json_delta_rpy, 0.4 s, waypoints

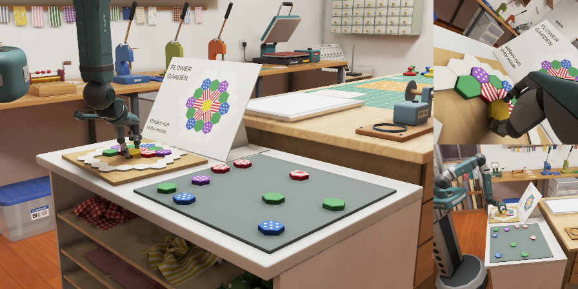R 416 363 35, 16 11 -98, 67 72 19, 25, tips 15 19 124, 15 73 125, 6 45 65. Base. Camera 137 -961 399, 36 90 -25, 92 -38 -1

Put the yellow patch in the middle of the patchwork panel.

{"arm": {"position": {"x": 0.1, "y": 0.0, "z": -0.4}, "rotation": {"roll": 0.0, "pitch": 0.1, "yaw": 0.1}, "grip": 0.28, "thumb": {"thumb_x": 0.2, "thumb_y": -2.3, "thumb_z": 0.0}, "index": {"index_x": -0.2, "index_y": 2.1, "index_z": 0.0}}, "base": {"forward": 0.1, "left": 0.0, "turn_left": 0.0}}
